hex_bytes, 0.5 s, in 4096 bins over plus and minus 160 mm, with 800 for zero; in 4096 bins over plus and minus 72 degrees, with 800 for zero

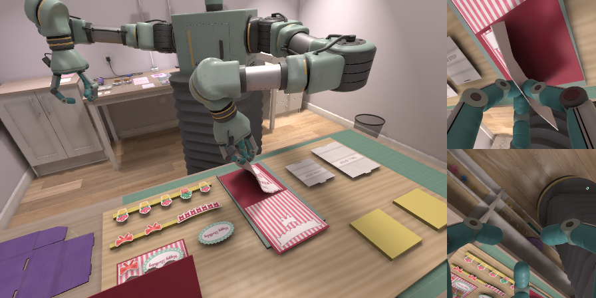R -453 211 671, 0 100 0, 78 0 63, 44, tips 0 -30 133, 26 15 132, -25 15 132. L 38 344 502, 30 94 16, -83 35 -44, 0, tips 0 10 146, 6 -4 146, -6 -4 146. Base. Camera 459, -3 53 85, 100 6 0

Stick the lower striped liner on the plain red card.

800800800800800800B00800800800800800800800800800807A0D9E6800800800FFF80081180D82D7EF8137D47EF813800800800
